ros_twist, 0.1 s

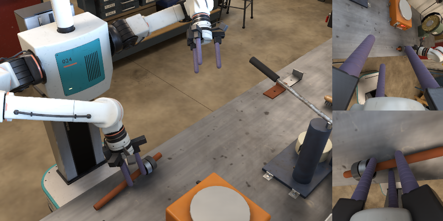R 601 -115 24, 30 9 -95, 55 -83 10, 51. L 536 266 250, 62 -48 -62, 13 -72 68, 81. Camera 1206 -501 865, -59 51 -63, 66 75 -1

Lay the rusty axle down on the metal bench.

right_twist: {linear: {x: 0.000, y: 0.000, z: 0.000}, angular: {x: 0.00, y: 0.00, z: 0.00}}
right_gripper: {position: 0.051}
left_twist: {linear: {x: 0.000, y: 0.000, z: 0.000}, angular: {x: 0.00, y: 0.00, z: 0.00}}
left_gripper: {position: 0.081}
